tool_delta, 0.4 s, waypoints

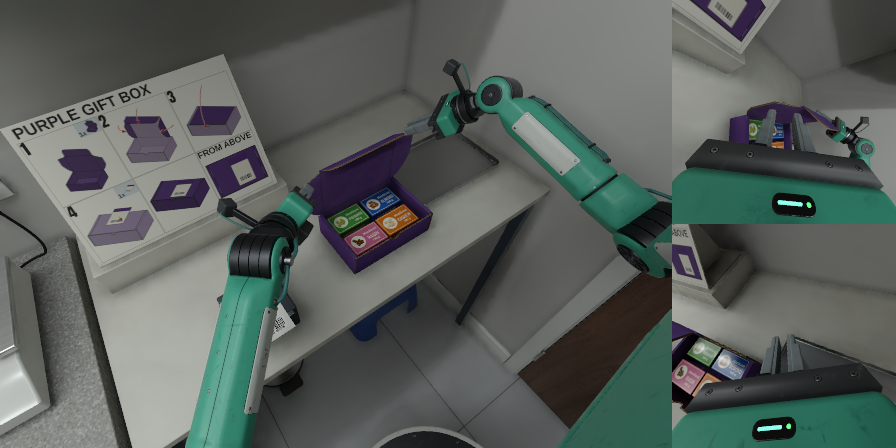R 160 556 717, -71 61 35, 43 -1 90, 10. L -85 521 474, 21 37 91, 61 -77 17, 25. Base. Camera 1616, -3 79 61, 100 4 0

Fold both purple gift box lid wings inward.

R500500501 L515470499514495532490 B500499500
